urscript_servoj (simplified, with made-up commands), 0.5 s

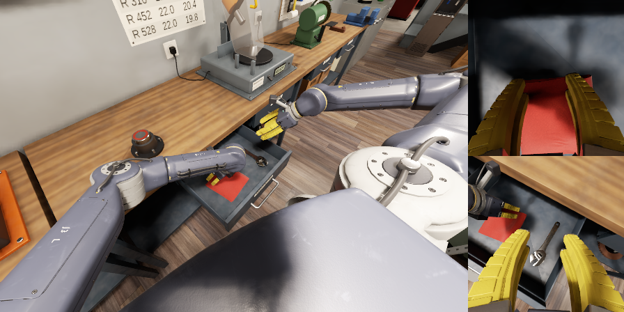R joints 76 96 -100 122 -99 32 -25, 447 -462 962, 53 40 -75, 60 -80 0, 54. L joints 66 -20 -111 73 81 -102 -27, 479 -234 770, 40 13 -91, 30 -96 0, 64. Camera 80 -44 1477, 49 -36 -79, -59 -81 0
right: servoj([1.3242, 1.6701, -1.7516, 2.1340, -1.7235, 0.5609, -0.4303])
right: rq_move(130)
left: servoj([1.1606, -0.3413, -1.9410, 1.2803, 1.4154, -1.7811, -0.4632])
left: rq_move(106)

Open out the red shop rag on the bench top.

right: servoj([1.3241, 1.6695, -1.7518, 2.1327, -1.7219, 0.5608, -0.4317])
right: rq_move(131)
left: servoj([1.1488, -0.3439, -1.9463, 1.2643, 1.4022, -1.7693, -0.4736])
left: rq_move(108)
